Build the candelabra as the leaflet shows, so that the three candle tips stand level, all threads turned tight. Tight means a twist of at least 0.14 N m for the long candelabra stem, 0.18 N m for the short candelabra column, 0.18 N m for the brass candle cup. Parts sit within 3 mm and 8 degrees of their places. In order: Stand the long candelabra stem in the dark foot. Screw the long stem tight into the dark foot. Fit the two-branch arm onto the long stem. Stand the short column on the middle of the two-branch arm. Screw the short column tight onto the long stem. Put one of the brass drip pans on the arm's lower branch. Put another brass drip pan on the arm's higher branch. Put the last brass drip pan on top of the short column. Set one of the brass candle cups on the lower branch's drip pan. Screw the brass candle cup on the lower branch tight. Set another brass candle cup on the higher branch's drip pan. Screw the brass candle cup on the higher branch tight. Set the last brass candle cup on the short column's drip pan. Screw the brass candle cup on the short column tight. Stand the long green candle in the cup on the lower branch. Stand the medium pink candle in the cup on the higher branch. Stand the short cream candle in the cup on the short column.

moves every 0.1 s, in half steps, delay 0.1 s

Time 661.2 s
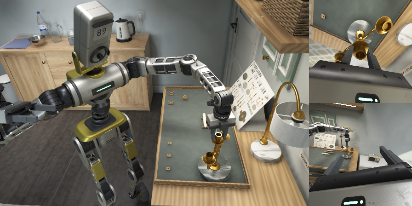C536 R404618403600507494497465407110e317672434 L562690438500600500594500534041e536631505

L500500500500384500500
L500500500500386500500
L500500500498386499500e499492502
L500500500500386500500
L500498500500386500500
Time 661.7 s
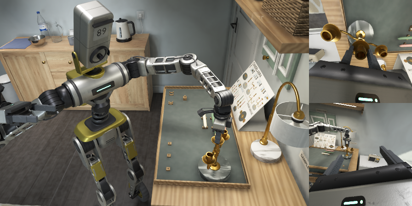C536 R404618403600507494497465407110e317672434 L562690438500600500517500599041e536629505

L500500500500384500500e498494499
L502500501500384500500
L500500500500386500500e496488500
L500500500500386500500
L498500499498390499500
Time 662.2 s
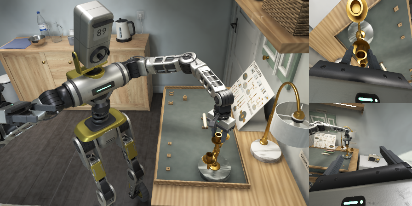C536 R404618403600507494497465407110e317672434 L562690438500600501423500564041e535627504

L500500500500396500500e497492501
L500500500500422500500
L500500500500462500500
L500500500500490500500
hold
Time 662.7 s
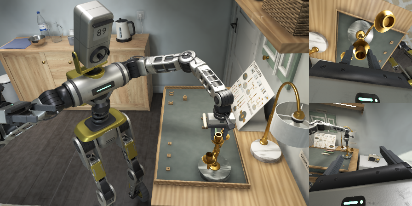C536 R404618403600507494497465407110e317672434 L562690438500600500400500504041e535626504

hold
L500500500500500500460
L500500500500508500500
L499500502500546500500
L500500500498588499500e502502505
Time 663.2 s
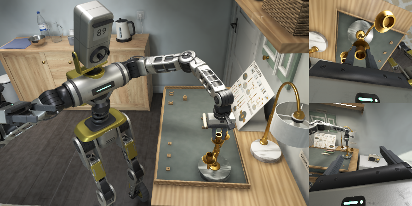C536 R404618403600507494497465407110e317672434 L562690438500600500400500509029e535626504

L500500500500610500500
L500500500500614500500
L500502500500616500500
L500502500500616500500e501506503
L502502501500614500500
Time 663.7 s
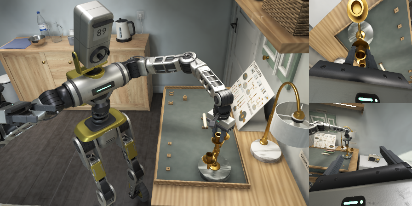C536 R404618403600507494497465407110e317672434 L562690438500600500454500589029e536628505

L502502501500614500500
L502502501500614500500e500504504
L500502500500616500500
L500502500501616498500
L500502500500614500500e501506503
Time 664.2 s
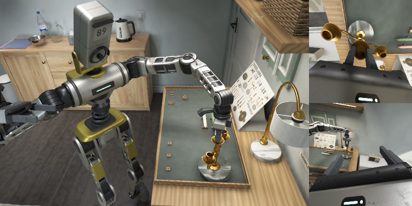C536 R404618403600507494497465407110e317672434 L562690438500600500554500584029e536630505

L500502500500614500500
L501502498500616500500
L500502500500616500500e500504504
L500502500498614499500
L500502500498614499500
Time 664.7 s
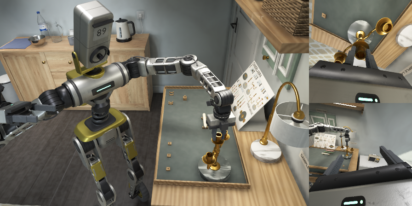C536 R404618403600507494497465407110e317672434 L562690438500600500600500496029e537631506

L501502498500616500500e499502497
L501502498500616500500
L500502500500614500500
L500502500498614499500
L500502500498616499500e502500501
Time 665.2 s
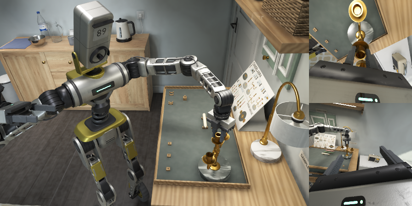C536 R404618403600507494497465407110e317672434 L562690438500600500547500411029e537633506

L500502500500616500500
L500502500500614500500
L500502500500614500500
L500502500498608499512e502500501
L500502500500570500500
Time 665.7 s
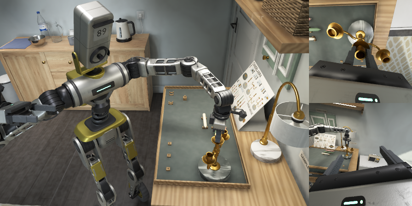C536 R404618403600507494497465407110e317672433 L562690438500600500447500415029e537634506

hold
hold
L500498500498492499500
L500498500498454499500
L500500500500412500500
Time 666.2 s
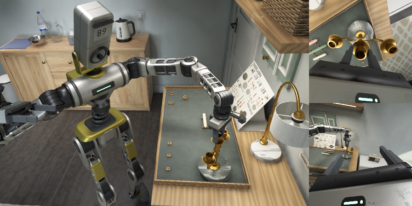C536 R404618403600507494497465407110e317672433 L562690438500600500435500424041e537633506

L500502500500390500500
L500500500500384500500e499494502
L500498500499384502500
L500498500499386502500
L500502500500386500500e499494497
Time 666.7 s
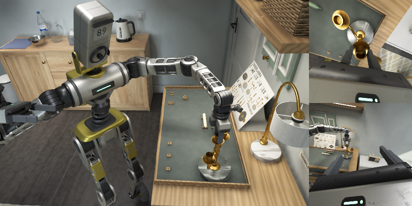C536 R404618403600507494497465407110e317672434 L562690438500600499529500404041e537633506

L500500500500386500500
L500500500500384500500
L500500500499384502500e499492497
L500500500499386502500
L500498500500386500500
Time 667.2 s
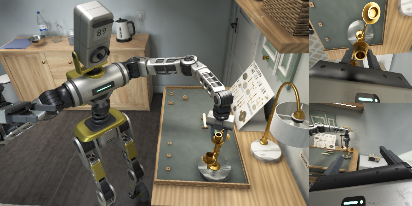C536 R404618403600507494497465407110e317672434 L562691438500600499597500477041e537631506

L500502500502386501500
L500502500500386500500e499494497
L500500500500386500500
L500498500499384502500e498492499
L500500500499384502500
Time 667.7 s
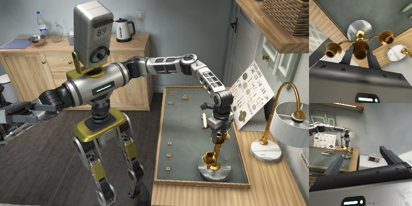C536 R404618403600507494497465407110e317672434 L562690438500600500569500572041e536630505

L500500500500386500500e498492499
L500500500500386500500
L500500500500386500500e498492499
L500500500500384500500
L500500500500384500500e496488498
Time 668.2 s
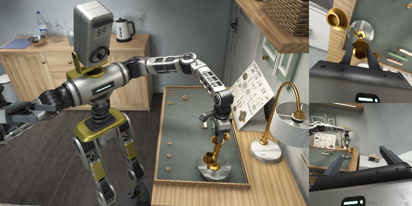C536 R404618403600507494497465407110e317672434 L562691438500600500472500596041e536628505

L500500500500386500500
L500498500500386500500
L500500500500386500500
L500500500500394500500e497490497
L500500500500432500500
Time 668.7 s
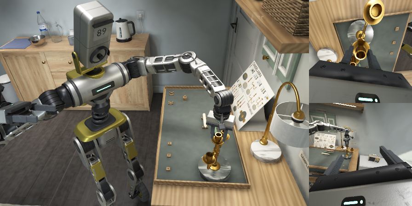C536 R404618403600507494497465407110e317672434 L562691438500600500403500524041e535626504

L500498500498474499500
hold
L500500500500500500500
hold
hold
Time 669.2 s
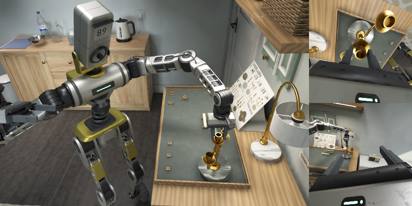C536 R404618403600507494497465407110e317672434 L562690438500600500400500504041e535626505

L500502500500500500460
L500502500500508500500
L500500500500546500500
L500500500500588500500
L500500500500610500500e502506501
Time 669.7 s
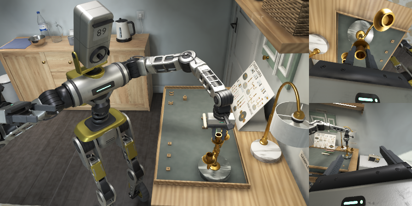C536 R404618403600507494497465407110e317672434 L562690438500600500403500526029e536627505

L500500500500614500500
L500502500500616500500
L500502500500616500500e502506501
L500502500500614500500
L500502500500614500500
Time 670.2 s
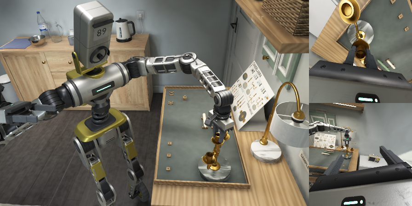C536 R404618403600507494497465407110e317672434 L562691438500600500473500596029e536629505

L500502500500614500500e501508503
L500502500500616500500
L500502500500616500500e500502500
L500502500500614500500
L500502500500614500500
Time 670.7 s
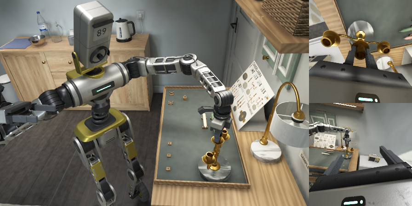C536 R404618403600507494497465407110e317672434 L562691438499600500570500571029e536630505

L500502500500616500500
L500502500500616500500e500502500
L500502500498614499500
L500502500498614499500
L500502500500614500500
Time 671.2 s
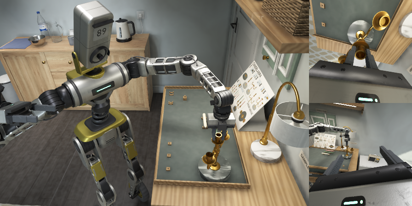C536 R404618403600507494497465407110e317672434 L562691438500600500597500475029e537632506

L500502500501616498500e500502500
L500502500500616500500
L500502500500616500500
L500502500500614500500e500500500
L500502500500614500500
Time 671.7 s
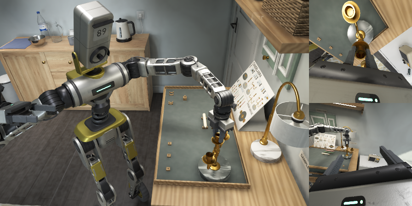C536 R404618403600507494497465407110e317672434 L562691438500600500527500404029e537633506

L500502500500614500500
L500502500498616499500
L500502500498608499512e502500501
L500502500500568500500
L500500500500526500500
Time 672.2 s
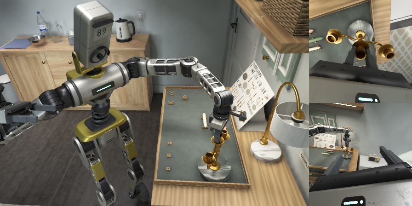C536 R404618403600507494497465407110e317672434 L562691438500600500434500425041e537634506

hold
L500498500498492499500
L501500498500452500500
L501500498500412500500
L500500500500390500500
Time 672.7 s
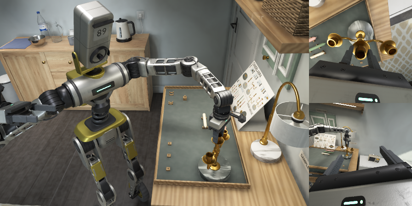C536 R404618403600507494497465407110e317672434 L562691438500600500449500414041e537634506

L500500500500386500500e498494504
L500500500500386500500
L500500500500386500500
L500500500500384500500e499496502
L500500500500384500500
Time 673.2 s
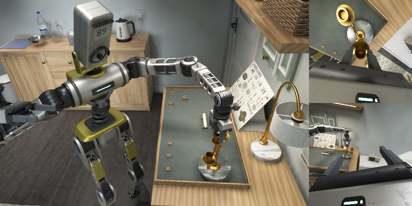C536 R404618403600507494497465407110e317672434 L562691438500600500547500412041e537633506

L500500500500386500500e498492499
L500502500500386500500
L500500500500386500500e498492499
L500498500499386502500
L500498500499384502500
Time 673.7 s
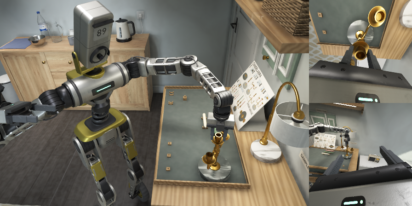C536 R404618403600507494497465407110e317672434 L562691438500600500600500497041e537631505

L500500500500384500500e498492499
L500502500500386500500
L500500500500386500500
L500500500500384500500e497492501
L500500500500386500500
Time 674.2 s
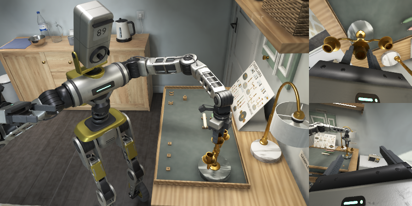C536 R404618403600507494497465407110e317672434 L562691438500600500561500579041e536630505

L500498500500386500500
L500500500500386500500e498494499
L500500500500384500500
L500500500500384500500e497490497
L500500500500386500500
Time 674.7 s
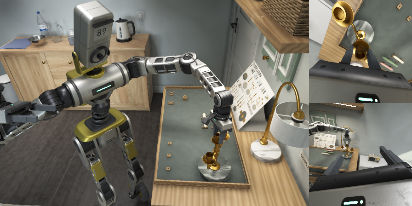C536 R404618403600507494497465407110e317672434 L562691438500600501452500588041e536628505

L500500500498394499500
L500500500498432499500
L500500500500474500500
L500500500
hold
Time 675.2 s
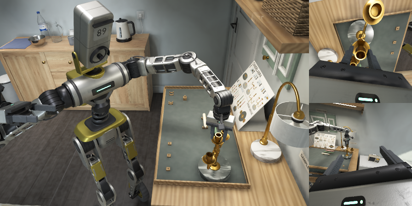C536 R404618403600507494497465407110e317672434 L562691438500600500410500544041e536628505

L500500500500500500460
hold
L501500503499506502500
L501500503500538500500e499496502
L502500501500574500500
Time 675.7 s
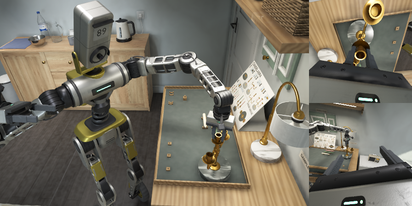C536 R404618403600507494497465407110e317672434 L562691438500600500412500548029e536627505

L502500501500600500500
L502500501500610500500
L502500501500614500500e501504503
L502500501500614500500
L502500501500614500500
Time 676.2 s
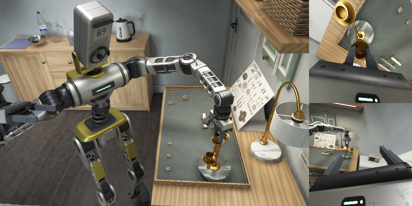C536 R404618403600507494497465407110e317672434 L562691438500600500487500599029e536629505

L502500501500614500500e500506504
L502500501500616500500
L502500501500616500500e499502502
L502500501498614499500
L500500500498614499500
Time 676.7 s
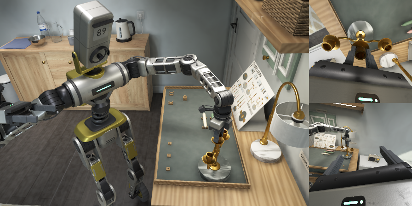C536 R404618403600507494497465407110e317672434 L562691438499600500579500561029e536631505

L500500500500616500500e500502500
L500500500500616500500
L500500500500614500500
L500500500500614500500
L502500501500616500500e499498502
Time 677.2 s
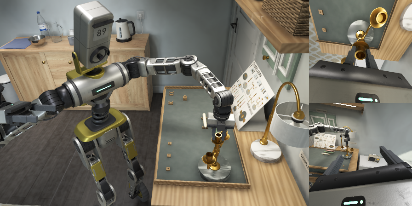C536 R404618403600507494497465407110e317672434 L562691438500600500593500462029e537633506

L500500500500616500500
L500500500500614500500
L500500500500614500500
L500500500500610500500e500502500
L497500501500600500500
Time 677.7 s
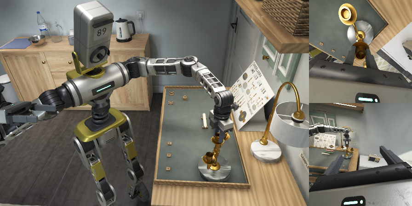C536 R404618403600507494497465407110e317672434 L562691438500600500516500401030e537633506

L497500501500584500500
L499500502500570500500
L500500500500552500500
L500500500500538500500
L500500500500526500500
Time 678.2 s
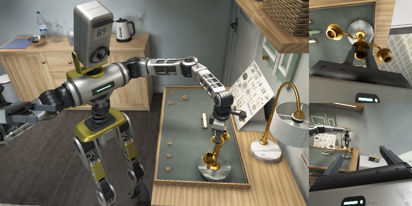C536 R404618403600507494497465407110e317672434 L562691438500600500457500410030e537634506

L502500501500518500500
L502500501500510500500
hold
hold
L499500502500500500512
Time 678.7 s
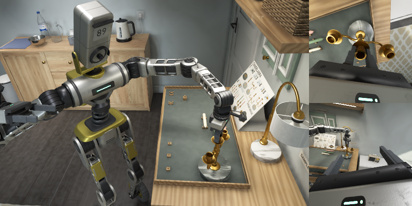C536 R404618403600507494497465407110e317672434 L562691438500600500445500416029e537635506

hold
L500500500
hold
hold
hold
L500500500500454500500e498494504
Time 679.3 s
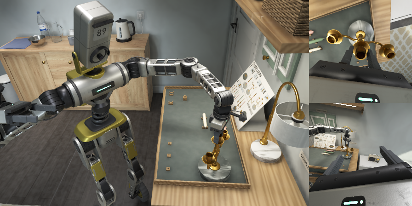C536 R404618403600507494497465407110e317672434 L562691438500600500445500416041e537635506

L500500500500408500500
L500500500500388500500e499494502
L500500500500394500500
L500500500500430500500
hold
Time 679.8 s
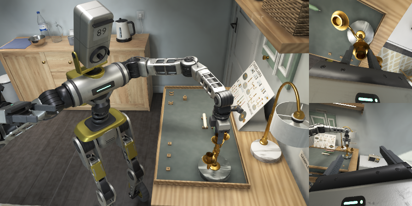C536 R404618403600507494497465407110e317672434 L562691438500600500513500401041e537633506

hold
hold
L498498499
L498498499500500500460
hold
hold
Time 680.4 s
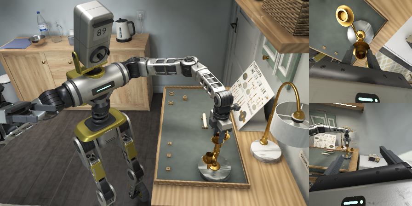C536 R404618403600507494497465407110e317672434 L562691438500600500525500403029e537634506

hold
L500498500500506500500
L500500500500536500500e499498502
L500500500500572500500
L500500500500590500500
L500500500500590500500e499500502
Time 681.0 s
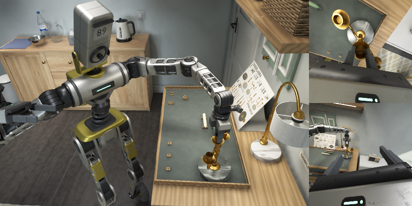C536 R404618403600507494497465407110e317672434 L562691438500600500492500400030e537634506

L500500500498582499500
L500500500498568499500
L500500500500552500500
L500500500500538500500
L500500500500526500500
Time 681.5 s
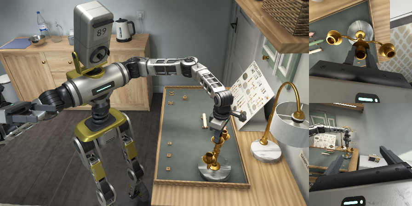C536 R404618403600507494497465407110e317672434 L562691438500600500437500423029e537634506

L500500500500518500500
hold
L499500502500506500500
hold
hold
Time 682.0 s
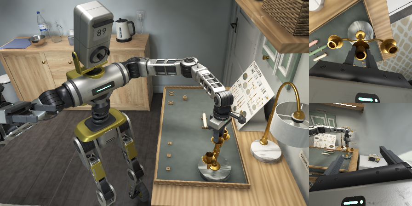C536 R404618403600507494497465407110e317672434 L562691438500600500429500429029e537635506

L500500500500502500512
hold
hold
hold
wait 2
L500486500
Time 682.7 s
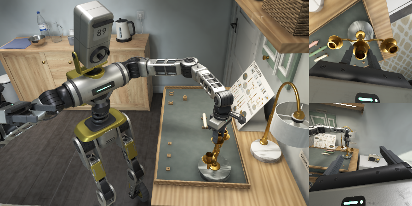C536 R404618403600507494497465407110e317672434 L562691438500600500429500430041e537635506

L497472503500500500497
L487458514500498500500e502472516
L478458532503494499500
L463482560510476498500
L454512587519458497500
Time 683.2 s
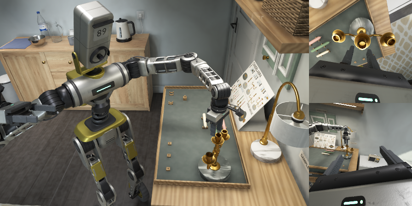C536 R404618403600507494497465407110e317672433 L557683445501600503434503425038e538630513

L461532605527440494500
L472540610532430488500
L486546614532426481500e504506545
L495550613531426479500e502508545
L506550612531426474500e501514542
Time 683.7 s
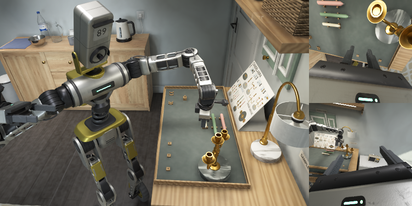C536 R404618403600507494497465407110e317672434 L551693473504595530491530405038e540631528

L511550610531428470500e500518539
L517550606523430466500e499520543
L521550603515432465500e496522555
L526552601507432464500e492524564
L530554596501434463500e488524569
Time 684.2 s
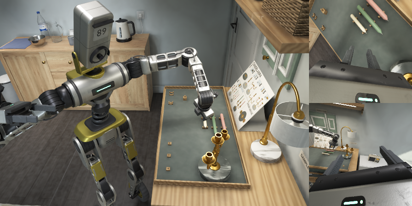C536 R404618403600507494497465407110e317672434 L555707502505587549558538428038e539637542

L539554591497434462500e485520559
L548554584497434462500
L566552570497434462500
L579554554496438463500
L578558536497452472500
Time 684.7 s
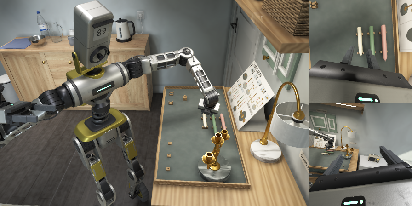C536 R404618403600507494497465407110e317672434 L568720521505587550595512471038e536641552

L566560524497470481500
L540552513498486490500
L517538507500496496500
L504518502
hold
